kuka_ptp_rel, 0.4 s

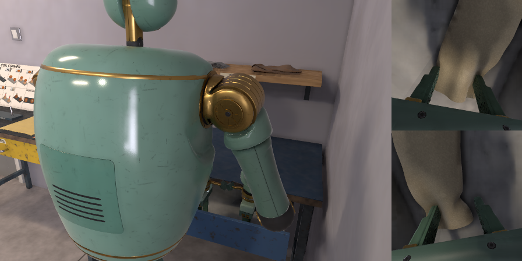R joints 16 21 -29 85 56 -98 -37, 393 -223 663, 0 6 -100, 100 2 0, 55. L joints 38 -6 -66 56 54 -87 -7, 391 -50 660, 0 -5 -100, -100 -3 0, 55. Torso joints 341. Base. Camera -516 -397 1390, 86 36 -36, 40 -92 2

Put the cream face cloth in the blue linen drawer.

R: PTP_REL {A1 -0.29, A2 1.00, A3 0.95, A4 5.02, A5 3.17, A6 -5.71, A7 3.72}
R: GRIP(55.1)
L: PTP_REL {A1 -0.39, A2 1.79, A3 1.27, A4 7.02, A5 2.10, A6 -6.78, A7 4.03}
L: GRIP(55.0)
